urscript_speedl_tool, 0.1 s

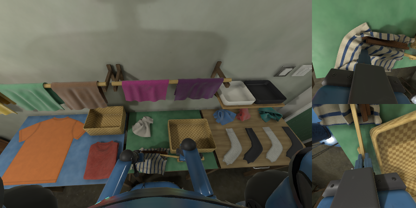R 169 850 221, -1 100 0, 13 0 99, 8. L -94 887 220, 28 94 19, 96 -28 0, 0. Base. Head -3 52. Camera 1685, 0 78 62, 100 0 0

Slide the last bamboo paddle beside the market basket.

speedl(in_tool([-0.033, -0.007, -0.009, 0.00, 0.00, 0.00]), a=5) # right
rq_move(255) # right
speedl(in_tool([0.000, 0.000, 0.000, 0.00, 0.00, 0.00]), a=5) # left
rq_move(255) # left
set_base([0.000, 0.000, 0.00])
set_head([0.00, 0.00])
